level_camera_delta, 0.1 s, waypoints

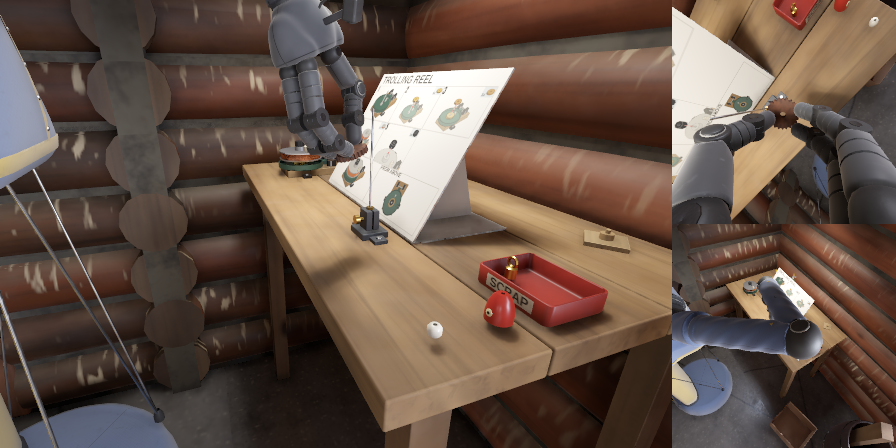R 11 71 517, 36 93 9, -54 29 -79, 22, tips 0 -23 176, 15 22 178, -15 21 178. Base. Camera 1083, 0 36 93, 100 0 0

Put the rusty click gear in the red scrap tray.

R547512453486478502485t500510497i500492498m500492497 B500500500
